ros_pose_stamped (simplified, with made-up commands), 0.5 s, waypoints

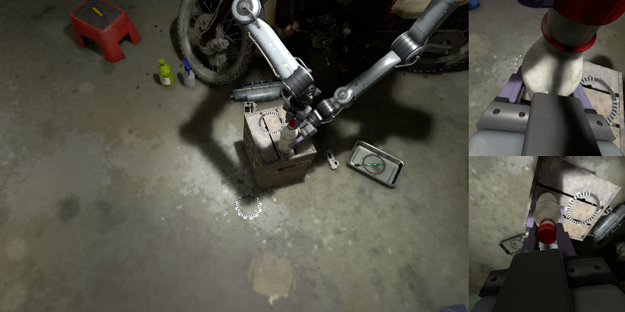R 419 -79 513, 0 -1 -100, -32 -95 0, 33. L 419 -82 380, 63 -53 -57, -64 -77 0, 69. Base. Camera 1149 5 1613, -40 -19 -90, -42 91 0
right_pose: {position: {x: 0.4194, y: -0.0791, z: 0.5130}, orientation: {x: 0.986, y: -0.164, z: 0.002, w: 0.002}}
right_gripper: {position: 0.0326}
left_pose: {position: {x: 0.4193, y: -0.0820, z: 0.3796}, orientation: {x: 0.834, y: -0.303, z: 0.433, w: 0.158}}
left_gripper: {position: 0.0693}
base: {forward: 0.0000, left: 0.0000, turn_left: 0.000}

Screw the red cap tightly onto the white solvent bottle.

right_pose: {position: {x: 0.4157, y: -0.0783, z: 0.5099}, orientation: {x: 0.987, y: -0.164, z: 0.002, w: 0.002}}
right_gripper: {position: 0.0000}
left_pose: {position: {x: 0.4183, y: -0.0813, z: 0.3793}, orientation: {x: 0.834, y: -0.303, z: 0.433, w: 0.159}}
left_gripper: {position: 0.0607}
base: {forward: -0.0001, left: 0.0001, turn_left: 0.000}
